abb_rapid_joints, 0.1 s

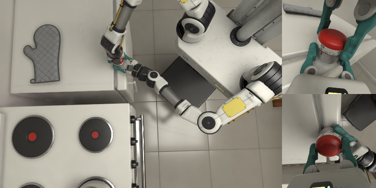R joints 74 33 49 122 141 -41 127, 365 -351 898, 1 0 -100, -82 58 -1, 62. L joints -1 109 74 88 -37 -18 111, 362 -344 865, 21 -96 -17, -98 -22 0, 61. Torso joints 645. Camera 491 -70 1796, -9 -9 -99, -69 73 -1
T_ROB_R: MoveAbsJ [73.8,33.4,49.4,121.7,140.9,-41.5,126.7], vmax, fine, tool0;
T_ROB_R: g_MoveTo 61.9;
T_ROB_L: MoveAbsJ [-0.6,109.5,73.9,88.4,-37.2,-17.6,111.1], vmax, fine, tool0;
T_ROB_L: g_MoveTo 60.8;
Set_torso [644.8];

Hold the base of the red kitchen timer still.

T_ROB_R: MoveAbsJ [70.0,31.3,45.0,121.7,145.0,-40.0,143.3], vmax, fine, tool0;
T_ROB_R: g_MoveTo 52.3;
T_ROB_L: MoveAbsJ [-0.7,109.3,73.8,88.2,-36.9,-17.7,111.1], vmax, fine, tool0;
T_ROB_L: g_MoveTo 51.0;
